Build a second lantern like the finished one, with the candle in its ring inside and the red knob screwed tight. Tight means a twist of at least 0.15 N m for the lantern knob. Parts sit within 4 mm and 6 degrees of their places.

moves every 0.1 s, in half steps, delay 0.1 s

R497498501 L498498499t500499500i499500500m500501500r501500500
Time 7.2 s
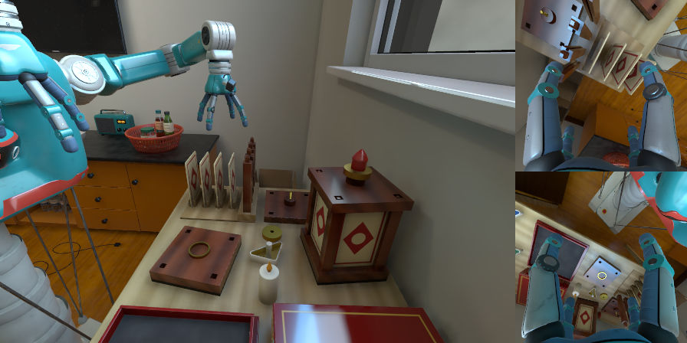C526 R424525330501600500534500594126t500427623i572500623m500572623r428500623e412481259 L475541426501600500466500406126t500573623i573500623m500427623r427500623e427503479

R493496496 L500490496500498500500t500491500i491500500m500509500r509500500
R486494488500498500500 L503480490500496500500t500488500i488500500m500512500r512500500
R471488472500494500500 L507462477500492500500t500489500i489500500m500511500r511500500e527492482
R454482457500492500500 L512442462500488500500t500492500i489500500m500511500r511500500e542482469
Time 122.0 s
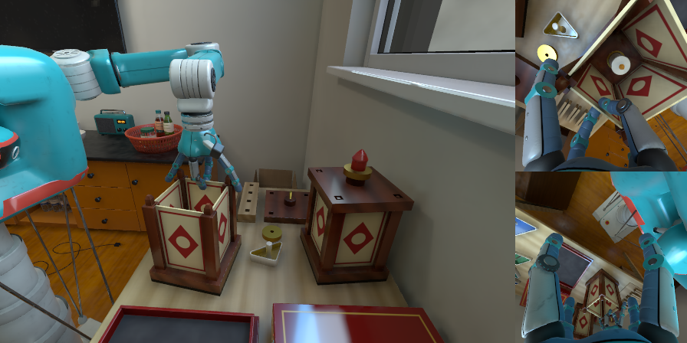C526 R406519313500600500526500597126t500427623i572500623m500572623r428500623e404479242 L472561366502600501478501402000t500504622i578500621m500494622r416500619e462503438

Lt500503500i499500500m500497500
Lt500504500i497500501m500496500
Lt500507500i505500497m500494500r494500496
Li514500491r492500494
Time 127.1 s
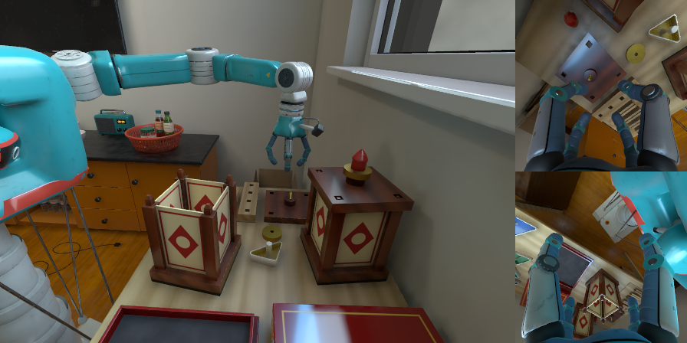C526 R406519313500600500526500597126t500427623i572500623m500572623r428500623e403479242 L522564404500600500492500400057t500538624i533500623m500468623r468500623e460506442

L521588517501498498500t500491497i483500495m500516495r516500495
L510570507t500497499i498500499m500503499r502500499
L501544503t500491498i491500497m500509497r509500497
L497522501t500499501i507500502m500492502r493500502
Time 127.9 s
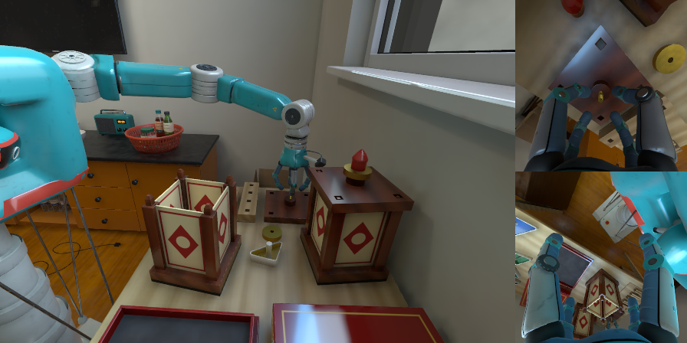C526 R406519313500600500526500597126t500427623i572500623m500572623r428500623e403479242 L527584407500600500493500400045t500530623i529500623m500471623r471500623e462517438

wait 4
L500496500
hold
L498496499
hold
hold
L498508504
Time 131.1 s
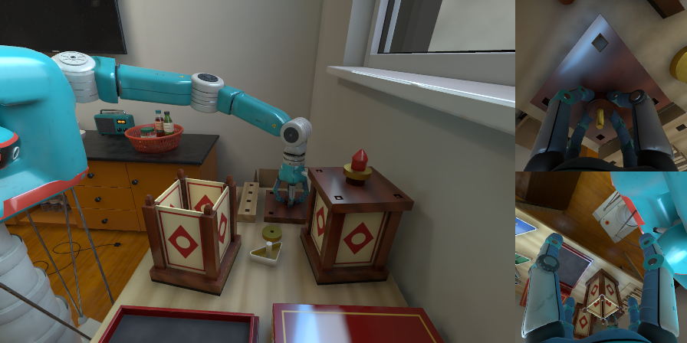C526 R406519313500600500526500597126t500427623i572500623m500572623r428500623e403479242 L527596407501600500493500400030t500520622i522500622m500477622r479500622e462524436

Lt500479488
hold
L498496499
L498482499
L498464499
L501432498
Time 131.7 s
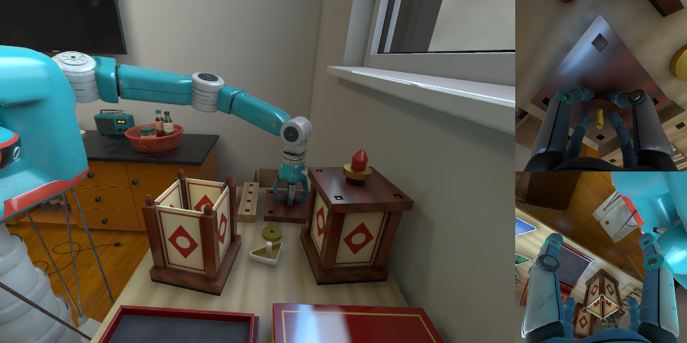C526 R406519313500600500526500597126t500427623i572500623m500572623r428500623e403479242 L526595407500600500493500400030t500520622i522500622m500477622r479500622e462523436

L499406497
L496392496
L494388495
L489386490
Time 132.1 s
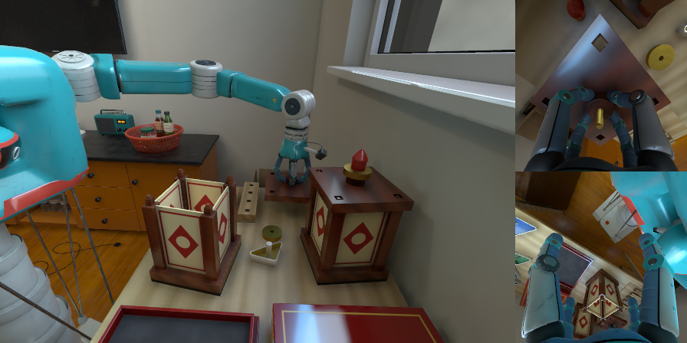C526 R406519313500600500526500597126t500427623i572500623m500572623r428500623e403479242 L526575407501600500493500400030t500520622i522500622m500477622r479500622e462514439

L483386485
L475390479500502500500
L469394473500504500500
L459404462500504500500
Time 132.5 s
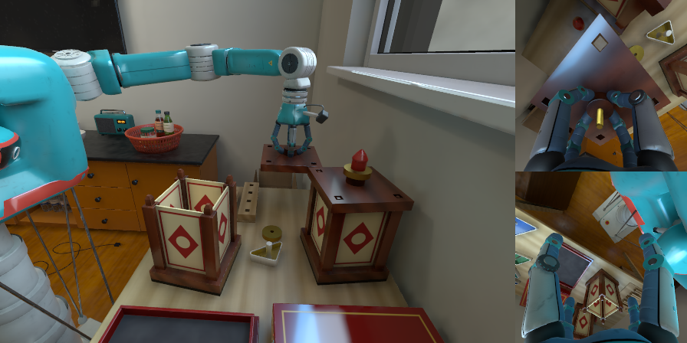C526 R406519313500600500526500597126t500427623i572500623m500572623r428500623e403479242 L522552403501600500492500400029t500520622i522500622m500477622r479500622e461503441

L449416450500504500500
L435434441500504500500e493466501
L428452433499506502500e495472497
L424476429499506502500e499484493
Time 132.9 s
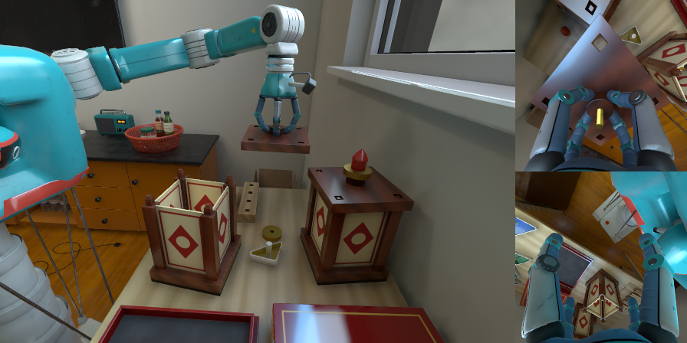C526 R406519313500600500526500597126t500427623i572500623m500572623r428500623e403479242 L510536391501600500489500401029t500520622i522500622m500477622r479500622e459495442

L421494425500506500500i469499481r529499482
L421506425500506500500i469499481r529499482
L420510427499506502500i469499481r529499482
L420514427499506502500i470499481r529499482
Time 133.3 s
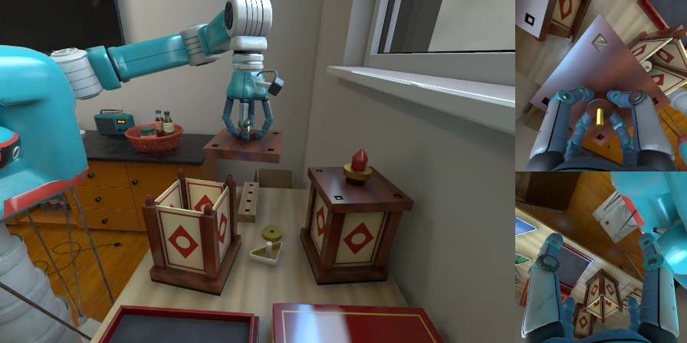C526 R406519313500600500526500597126t500427623i572500623m500572623r428500623e404479242 L493536375501600500484500401029t500520622i522500622m500477622r479500622e459493439

L422514428500506500500i470499481m501532481r529499482
L422512428500506500500i470499481m501532481r529499482
L428510433500506500500i470499481m501532481r529498482
L444510450i469498481m501532481r529498482
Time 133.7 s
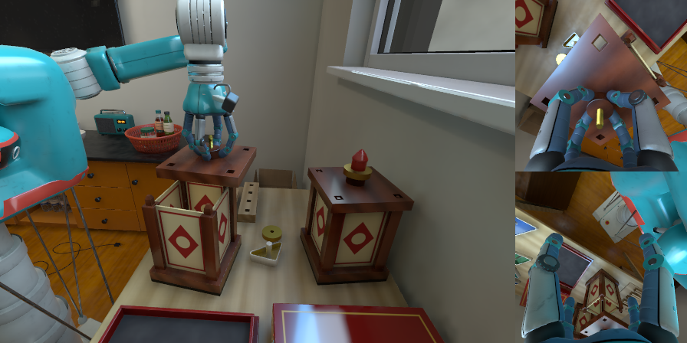C526 R406519313500600500526500597126t500427623i572500623m500572623r428500623e404479242 L476540359501600500480500402029t500520622i522500622m500477622r479500622e463494431

L465510471500502500500i469498481m501532481r529498482
L484508488i470498481m501532481r529498482e502498492
L495506497i470498481m501532481r529498482
Li469498481m501532481r529498482
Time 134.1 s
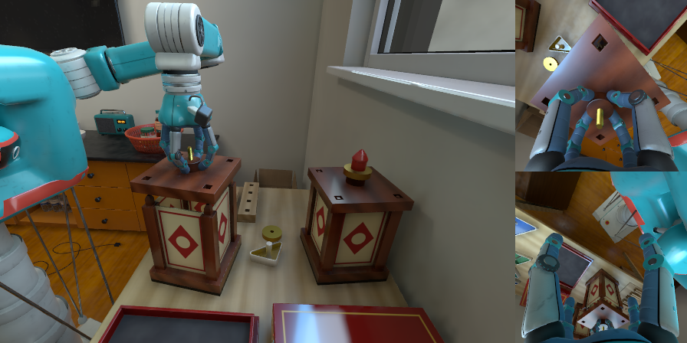C526 R406519313500600500526500597126t500427623i572500623m500572623r428500623e403479242 L470543353501600500478500402029t500520622i522500622m500477622r479500622e464494425

L497496501i469498481m501532480r529498482
Li469498481m501532480r529498482
Li469498481m501532481r529498482
Li469498481m501532481r529498482
Li469498481m501532480r529498482
Li469498481m501532480r529498482
Li469498481m501532480r529498482
L497496501i469498480m501532480r529498482
L497502501498500499500i469498480m501532480r529498482
L497510501i469498481m501532480r529498482
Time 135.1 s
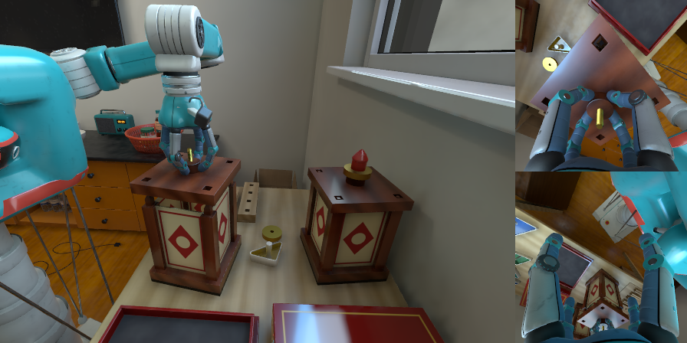C526 R406519313500600500526500597126t500427623i572500623m500572623r428500623e404479242 L470544353500600500478500402029t500520622i522500622m500477622r479500622e464494425

L497514501i469498481m501532480r529498482
L497516501i469498480m501532480r529498482
L497516501i469498480m501532480r529498482
L497516501i469498480m501532480r529498482
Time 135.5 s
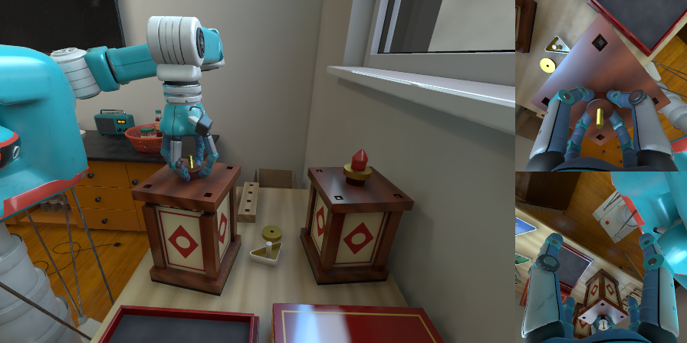C526 R406519313500600500526500597126t500427623i572500623m500572623r428500623e404479242 L470548353501600499478499402029t500520622i522500622m500477622r479500622e464496426

L498510499i469498480m501532480r529497482
L498504499i469497480m501532480r529497482
Li469497480m501532480r529497482
Li470497481m501532480r529497482
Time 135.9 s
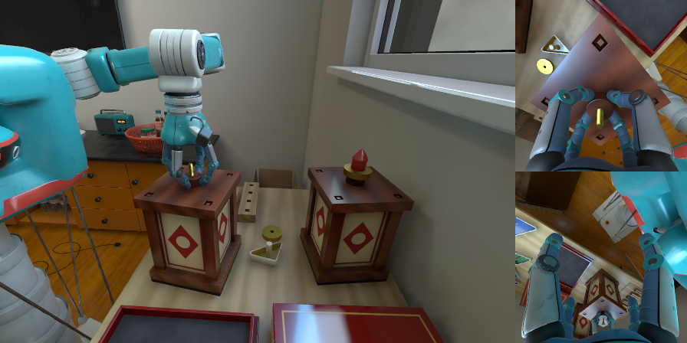C526 R406519313500600500526500597126t500427623i572500623m500572623r428500623e404479242 L470551353501600499478499402029t500520622i522500622m500477622r479500622e465498425

Li469497481m501532480r529497482
Li469497480m501532480r529497482
L499500502t500484492i476498487m501525487r523498488
Lt500494498i491499497m500509497r508499497
Lt500501500i501500500m500499500r499500500
Lt500502500i502500500m500498500r498500500
Lt500503500i503500500m500497500r497500500
Lt500504500i504500500m500496500r497500500
L497500501t500507500i506500500m500494500r494500500
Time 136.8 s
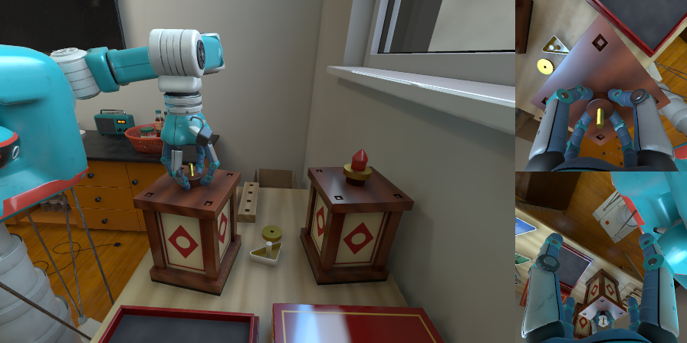C526 R406519313500600500526500597126t500427623i572500623m500572623r428500623e404479242 L470551353501600499478499402035t500523623i524500622m500475622r476500622e465498426

Lt500508501i507500501m500493501r494500501
Lt500507501i506500501m500493501r494500501
Lt500505500i505500501r495500501
Lt500504500i504500501m500496501r495500501
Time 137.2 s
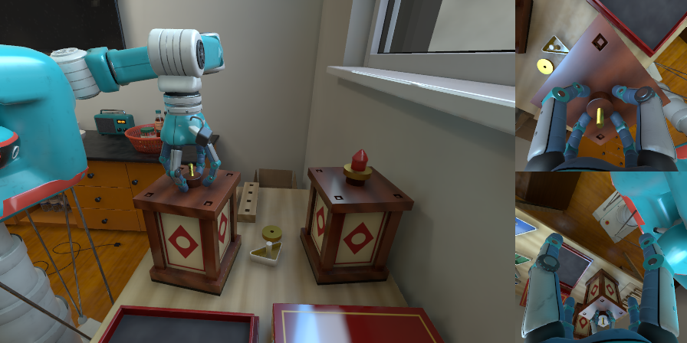C526 R406519313500600500526500597126t500427623i572500623m500572623r428500623e404479242 L470551353501600499478499402048t500530623i530500623m500469623r471500623e465498426

Lt500501500i502500501m500500501r498500501
Lt500496499i495500499m500504499r505500499
Lt500489497i487500496m500512496r513500496
Lt500485495i480500492m500520493r520500492
Lt500489497i484500495m500515495r515500495
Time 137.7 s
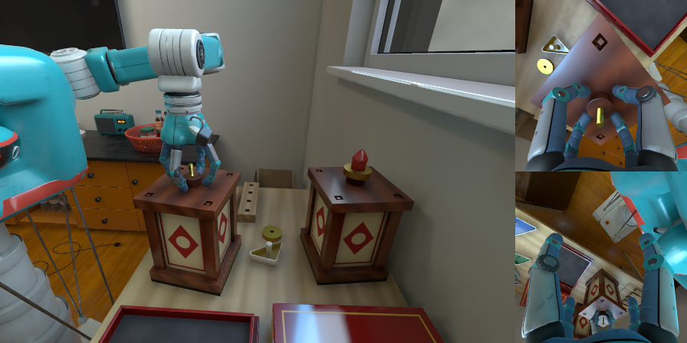C526 R406519313500600500526500597126t500427623i572500623m500572623r428500623e404479242 L470551353501600499478500402043t500528622i527500622m500472622r474500622e465498426

Lt500507503i508500503m500493503r491500503
Lt500513503i513500503m500487503r486500503
Lt500514503i514500503m500486503r485500503
Lt500508501i513500502m500491502r487500502
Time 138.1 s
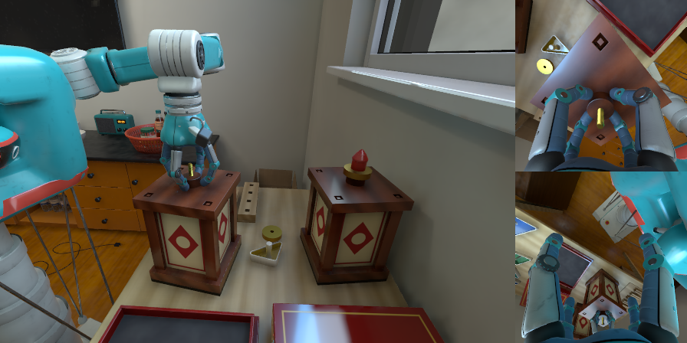C526 R406519313500600500526500597126t500427623i572500623m500572623r428500623e404479242 L470551353501600499478499402042t500528623i527500622m500473622r473500622e465498426

Lt500501500m500494501r490500501
Lt500497500
Lr496500500
Li503500500m500498500
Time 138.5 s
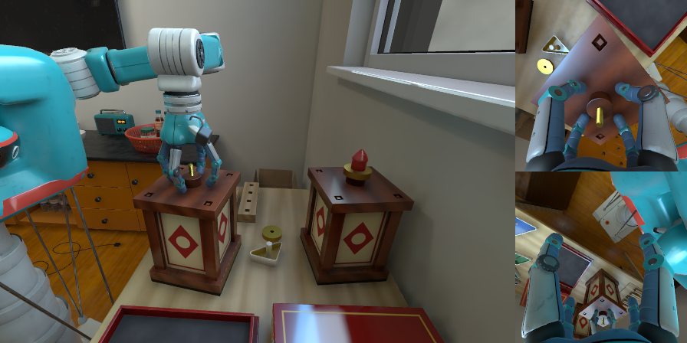C526 R406519313500600500526500597126t500427623i572500623m500572623r428500623e404479242 L470551353501600499478499402056t500535623i536500624m500465623r463500624e465498426

Lm500499500r500500501
L499502502i501500500r501500500
L499496502t500504499i505500499m500496500r498500500
L499486502
L500466500t500503500i502500500m500499500r499500500
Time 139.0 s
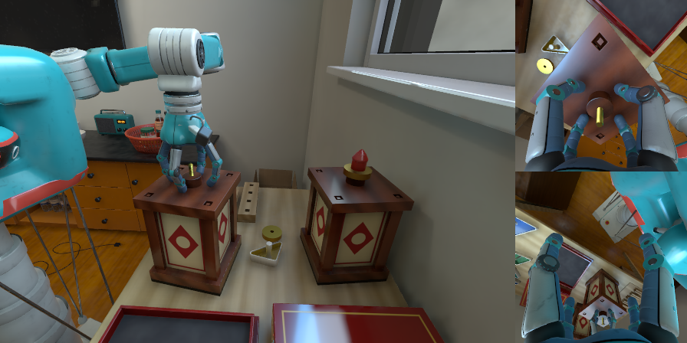C526 R406519313500600500526500597126t500427623i572500623m500572623r428500623e404479242 L470551353501600499478500402058t500535623i539500623m500463623r461500624e465498426

L500442500i498500500m500501500r502500500
L497430501i496500500
L497428501
L500440500r502500500
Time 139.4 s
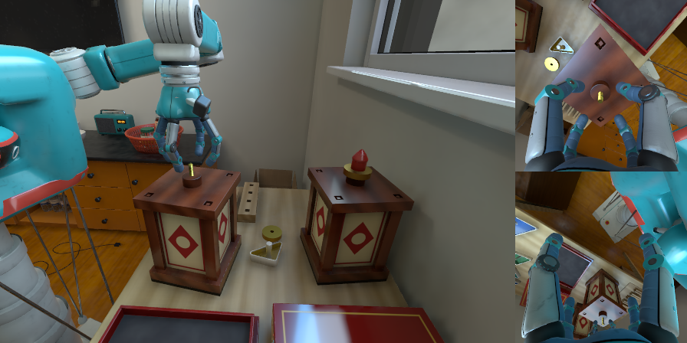C526 R406519313500600500526500597126t500427623i572500623m500572623r428500623e404479242 L470538353501600499478499402061t500537623i538500623m500463623r462500624e464493425

L500460500
L497476501
L497486501
L500490500
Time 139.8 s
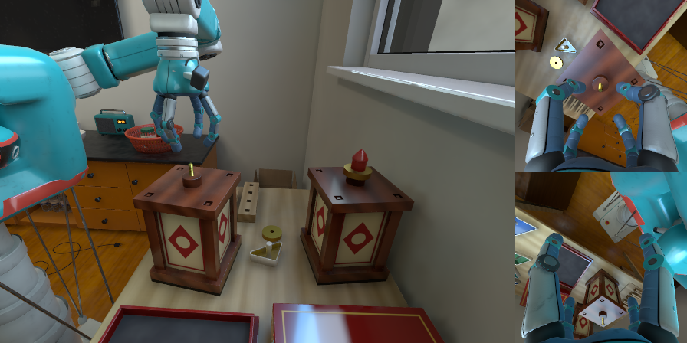C526 R406519313500600500526500597126t500427623i572500623m500572623r428500623e404479242 L470531353501600499478499402060t500537623i537500623m500463623r463500624e463489425

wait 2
L497498501
hold
B503500495
B510500482
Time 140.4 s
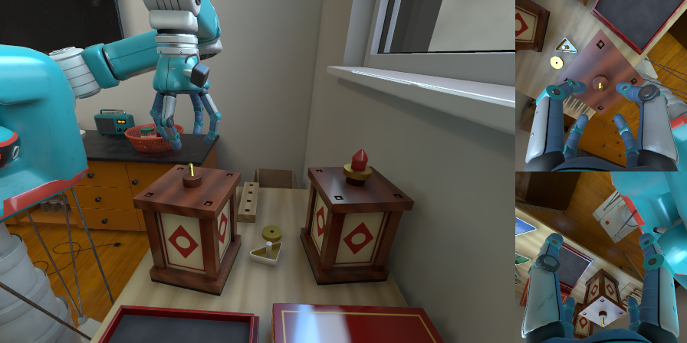C526 R406519313500600500526500597126t500427623i572500623m500572623r428500623e404479242 L470530353501600499478499402060t500537623i537500623m500463623r463500624e463488424

B520499463
L502500496 B526498449
L503500495 B528498446
B526496455
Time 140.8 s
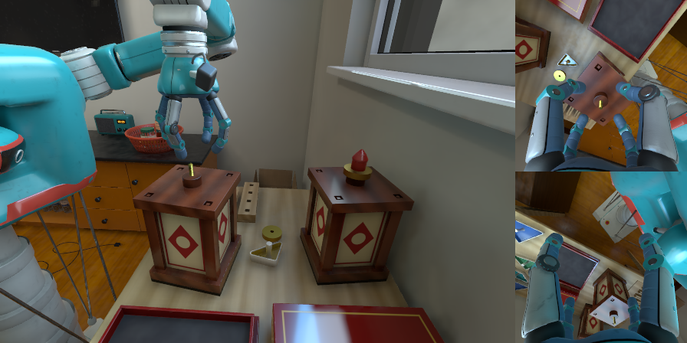C526 R410519306500600500535500594126t500427623i572500623m500572623r428500623e400479236 L477530339501600499469499405060t500537623i537500623m500463623r463500624e477488411

B519494477
B509492501
L496496507498500499500
hold
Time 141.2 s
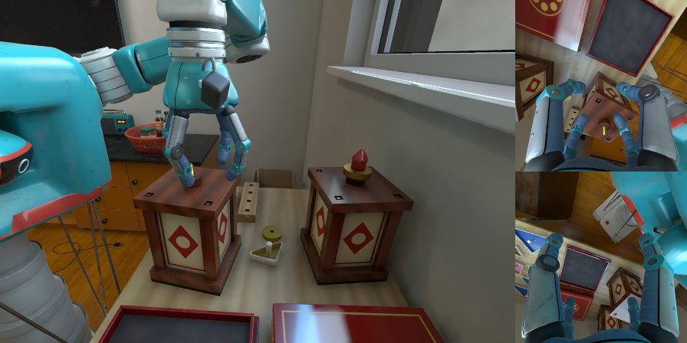C526 R414519298500600501544500590126t500427623i572500623m500572623r428500623e396479229 L484531324500600500459500409060t500537623i537500623m500463623r463500624e491489396

hold
hold
hold
hold
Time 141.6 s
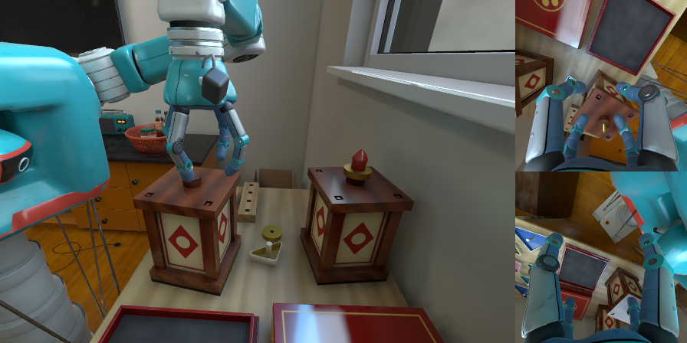C526 R413519299500600500543500590126t500427623i572500623m500572623r428500623e397479230 L483530326501600499460499408060t500537623i537500623m500463623r463500624e490489398

hold
hold
hold
L504500511 B500500500
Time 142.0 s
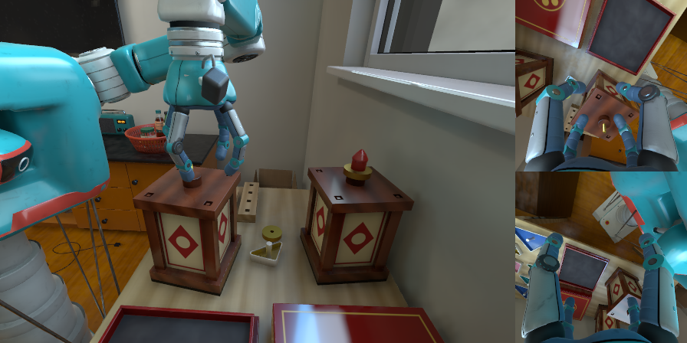C526 R413519299500600500544500590126t500427623i572500623m500572623r428500623e397479230 L483530326501600499460499408060t500537623i537500623m500463623r463500624e490489398

L512506526500502500500
L523512549500506500500
L537520565500508500500
L545526576500508500500
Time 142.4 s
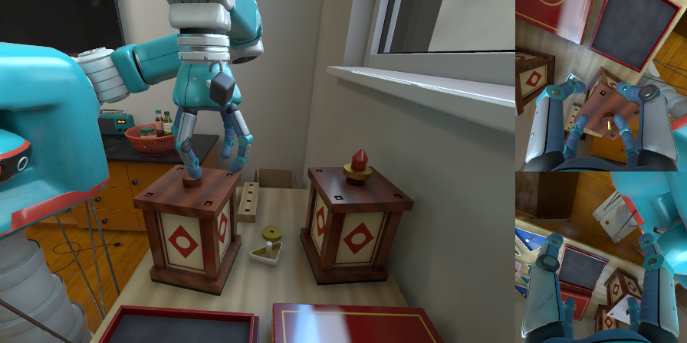C526 R412519299500600500544500590126t500427623i572500623m500572623r428500623e396479230 L485532332501600499458499409060t500537623i537500623m500463623r463500624e489490404

L543526579500508500500
L544526582502508501500
L546528583502508501500
L543536579500508500500
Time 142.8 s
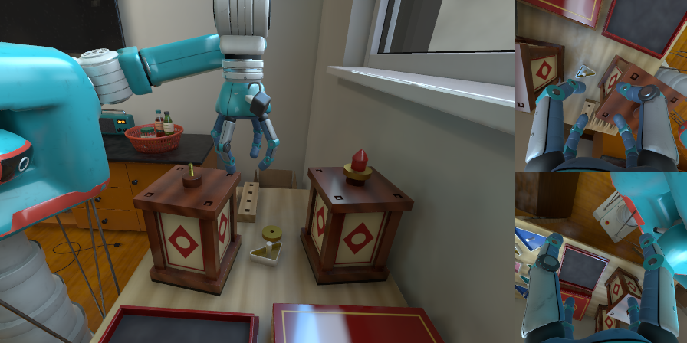C526 R413519299500600500544500590126t500427623i572500623m500572623r428500623e397479230 L496538349500600499453500412060t500537623i537500623m500463623r463500624e487494420

L541546574500508500500
L536558567501508498500e478510549
L531568558501506498500
L525576548500504500500
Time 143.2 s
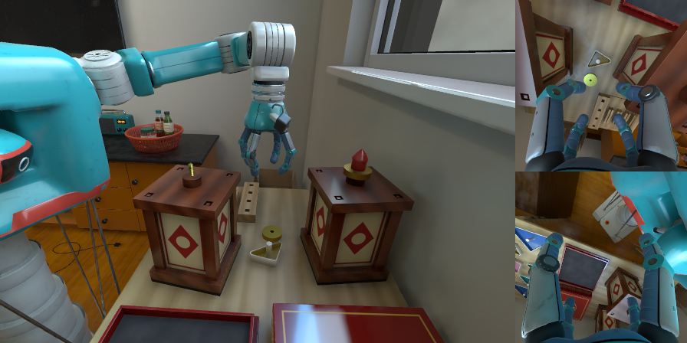C526 R413519299500600500544500590126t500427623i572500623m500572623r428500623e397479230 L506549365501600500447500415060t500537623i537500623m500463623r463500624e483497434

L522584540500504500500
L516590530
L510592521500502500500
L505590513
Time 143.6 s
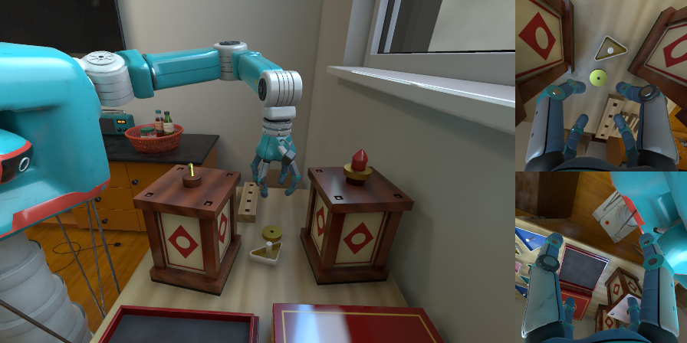C526 R413519299500600500544500590126t500427623i572500623m500572623r428500623e397479230 L511568374500600500445500417060t500537623i537500623m500463623r463500624e481503439

L503582508
L500558504
L499534502
L498518499
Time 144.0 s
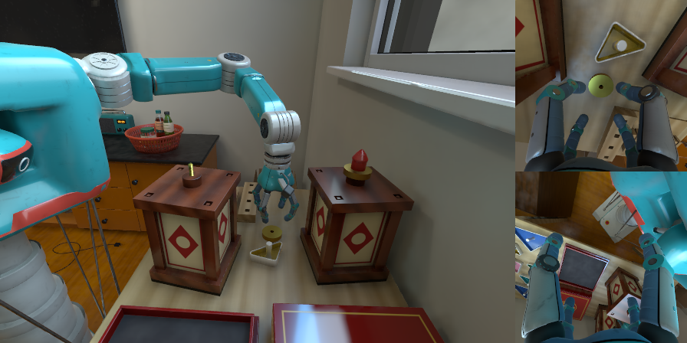C526 R413519299500600500544500590126t500427623i572500623m500572623r428500623e397479230 L512586376500600500444500417060t500537623i537500623m500463623r463500624e482510438

L497508501
hold
hold
hold
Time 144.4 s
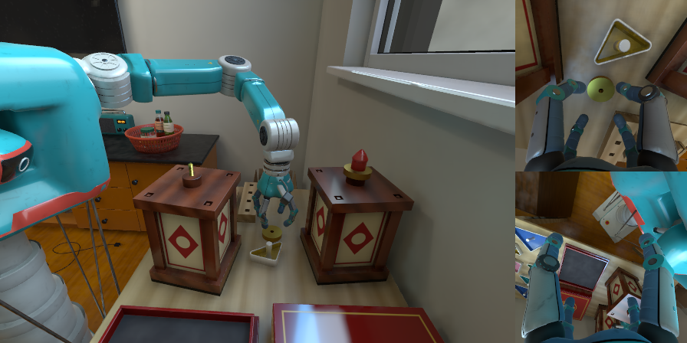C526 R413519299500600500544500590126t500427623i572500623m500572623r428500623e397479230 L512589376500600500444500417060t500537623i537500623m500463623r463500624e482512438

hold
L500498500
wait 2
L499508502
L498520504
L497536505
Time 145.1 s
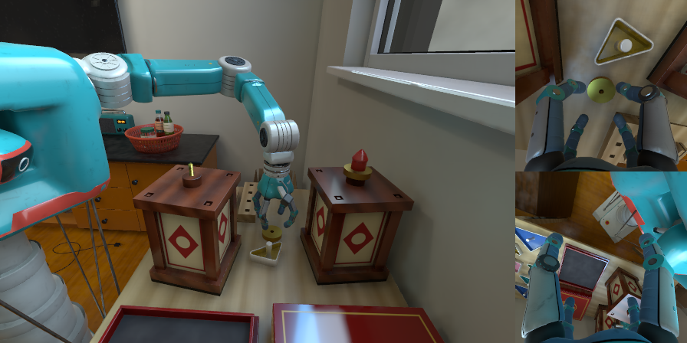C526 R413519299500600500544500590126t500427623i572500623m500572623r428500623e397479230 L512591376500600500444500417060t500537623i537500623m500463623r463500624e482512438

L497546505
L498540504501500498500
L500526500
L497516496
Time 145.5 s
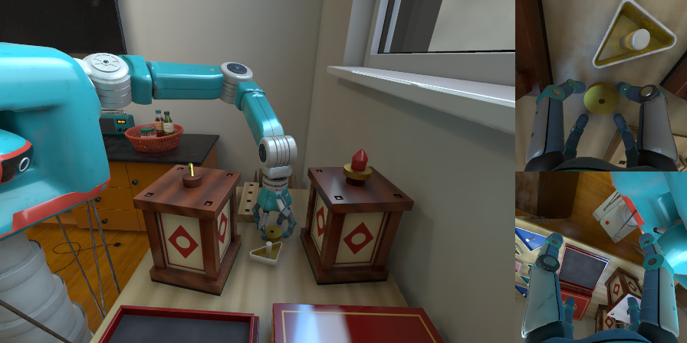C526 R413519299500600500544500590126t500427623i572500623m500572623r428500623e397479230 L512600377501600500444501417060t500537623i537500623m500463623r463500624e483517437

L498508495
hold
hold
Lt500495500i496500500m500505500r505500500
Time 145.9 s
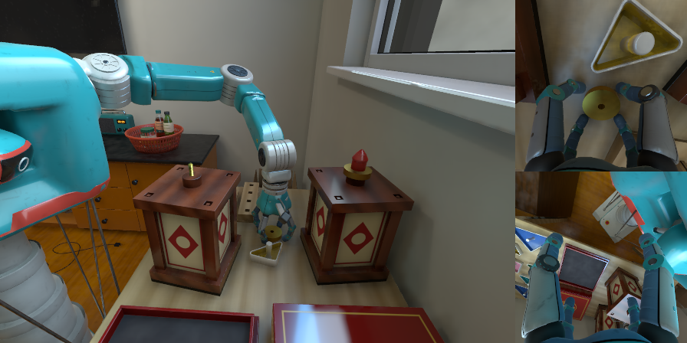C526 R413519299500600500544500590126t500427623i572500623m500572623r428500623e397479230 L512601376501600501444501417060t500536623i537500623m500463623r463500623e483518436

hold
Lt500494500i495500500m500505500r505500500
L499502502500500500500t500494500i496500500m500505500r505500500
Lt500494500i496500501m500505500r505500500
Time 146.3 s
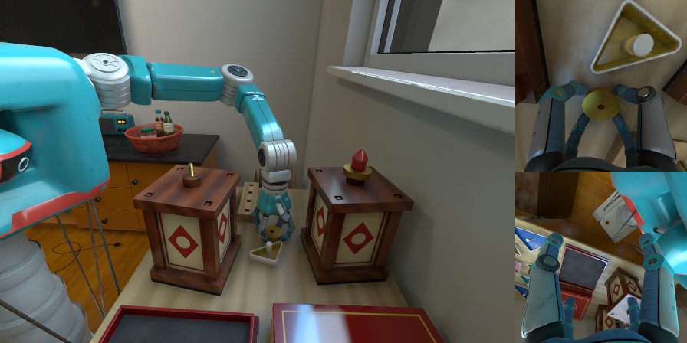C526 R413519299500600500544500590126t500427623i572500623m500572623r428500623e397479230 L512601376501600500444501417051t500532623i533500623m500467623r466500623e483518436

L499502502t500494500i496500501m500505500r505500500
Lt500494500i495500500m500503500r505500500
Lt500499500i494500500m500501500r501500500
Lt500497499i497500499m500503499r503500499
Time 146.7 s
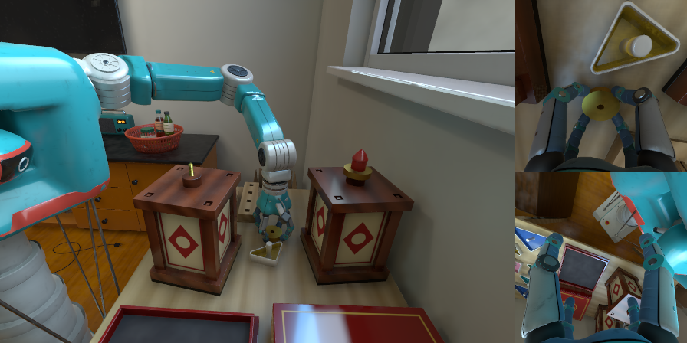C526 R413519299500600500544500590126t500427623i572500623m500572623r428500623e397479230 L512601376501600500444501417046t500528624i530500624m500469624r470500624e483518436

Lt500488495i485500494m500517494r516500494
Lt500479490i473500487m500529487r528500487
Lt500474486i466500481m500535481r534500481
Lt500475487i467500482r533500482
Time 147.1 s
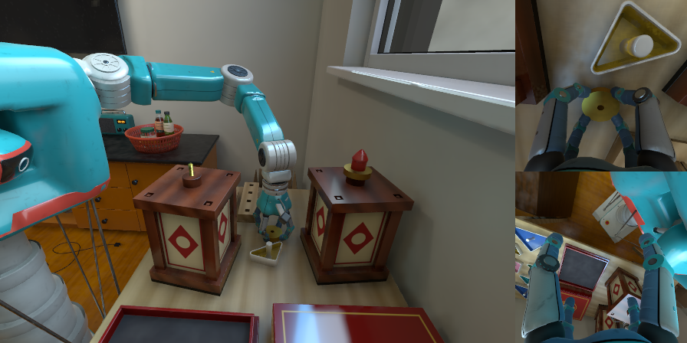C526 R413519299500600500544500590126t500427623i572500623m500572623r428500623e397479230 L512601376501600500444501417043t500526623i528500623m500470623r471500623e483518436

Lt500476488m500534482
Li468500483
hold
hold
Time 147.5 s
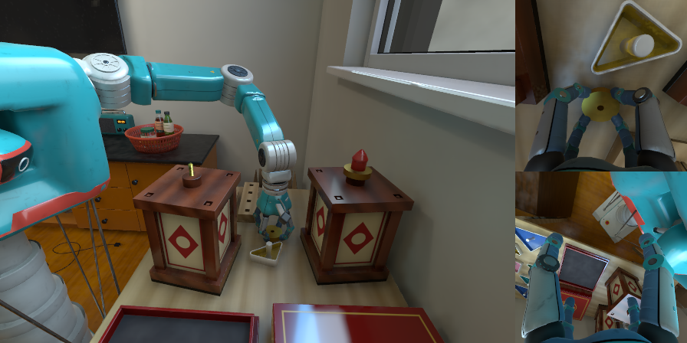C526 R413519299500600500544500590126t500427623i572500623m500572623r428500623e397479230 L512601376501600500444501417042t500526623i527500622m500471623r472500622e483518436

L499486502
L499466502e499480502
L498434499e496464507
L496408498e494456513
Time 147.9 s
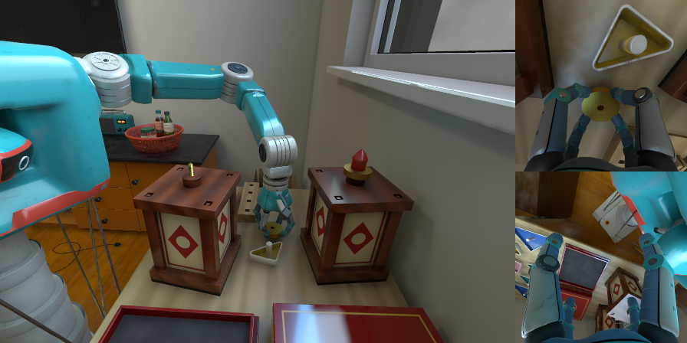C526 R413519299500600500544500590126t500427623i572500623m500572623r428500623e397478230 L512597376501600501444501417042t500526623i527500623m500471623r472500622e483516436

Re500506500 L495394497500496500500e491452513
L491390496500494500500e489452513
L486390493500490500500e490452506
L479392489500486500500e491458504
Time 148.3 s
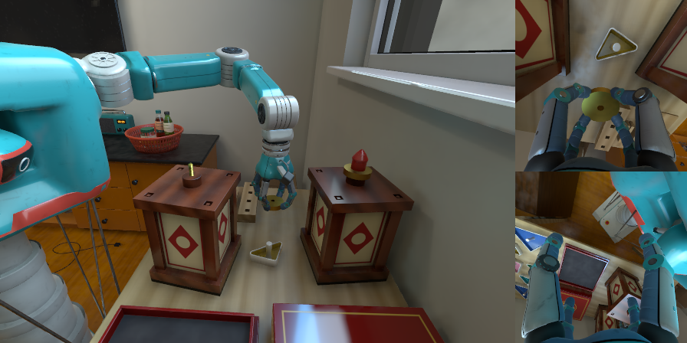C526 R413519299500600500544500590126t500427623i572500623m500572623r428500623e397479230 L511574375501600500447501415042t500526623i527500622m500471623r472500622e481506439

L472396484500480500500
L465400480500474500500
L456412476499468502500
L449426472499464502500
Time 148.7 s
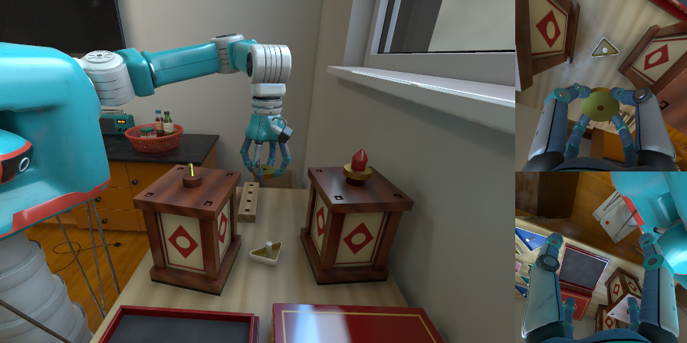C526 R413519299500600500544500590126t500427623i572500623m500572623r428500623e397479230 L504552371501600500462501407042t500526623i527500622m500471623r472500622e479497440

L447442472502464501500
L448456470500464500500
L448466470500462500500
L449472472500462500500
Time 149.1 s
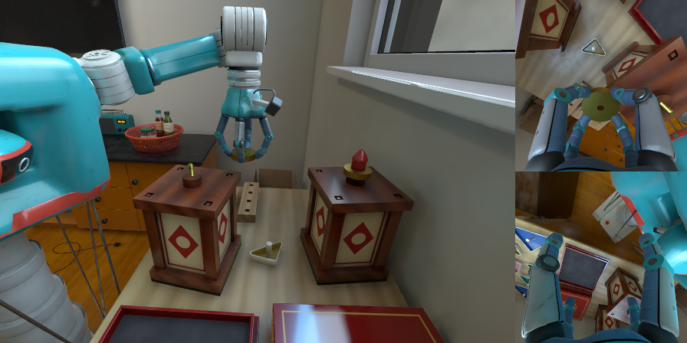C526 R413519299500600500544500590126t500427623i572500623m500572623r428500623e397479230 L493541365501600500489500401042t500526623i527500622m500471623r472500622e480493437

L449476472500462500500
L449478472500462500500
L447480472500462500500e510482471
L447482472500464500500e509480469
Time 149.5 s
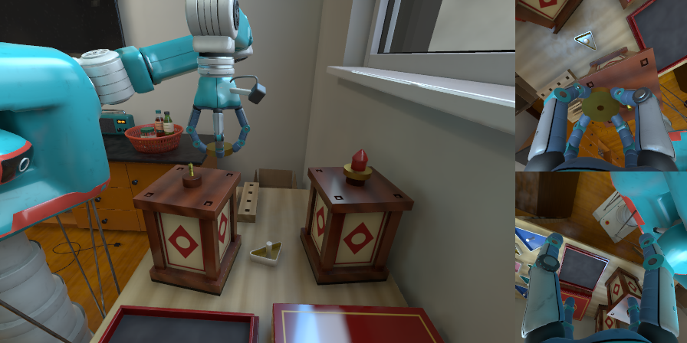C526 R413519299500600500544500590126t500427623i572500623m500572623r428500623e397479230 L481537359501600500518500402042t500526623i527500622m500471623r472500622e482491431

L449486472500464500500
L454494475500466500500
L471506486500478500500
L487518494
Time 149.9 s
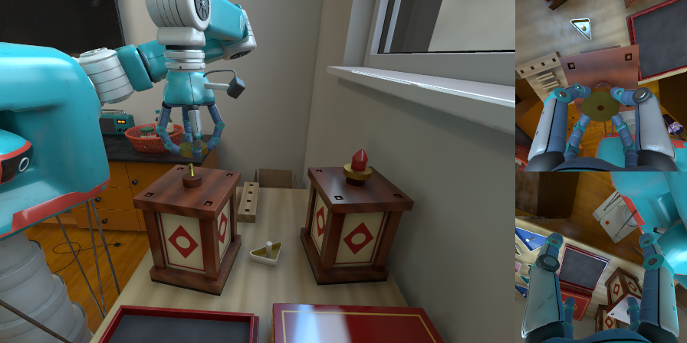C526 R413519299500600500544500590126t500427623i572500623m500572623r428500623e397479230 L471535353501600500542500409042t500526623i527500622m500471623r472500622e484487424

L496516500499498502500
L497508501
hold
hold
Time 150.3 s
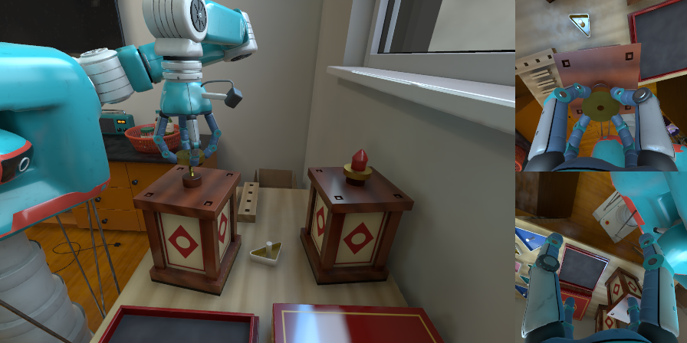C526 R413519299500600500544500590126t500427623i572500623m500572623r428500623e397479230 L470539353500600500544500410042t500526623i527500622m500471623r472500622e485488423

hold
hold
hold
L497502501
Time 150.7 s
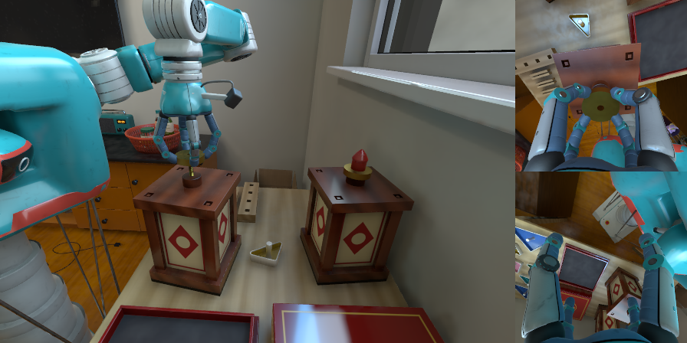C526 R413519299500600500544500590126t500427623i572500623m500572623r428500623e397479230 L470539353500600500544500410042t500526623i527500622m500471623r472500622e485489423

L497510501
L497514501
L499512502i468499483m499534482r533499483
L499512502i468499483m499534482r533499483
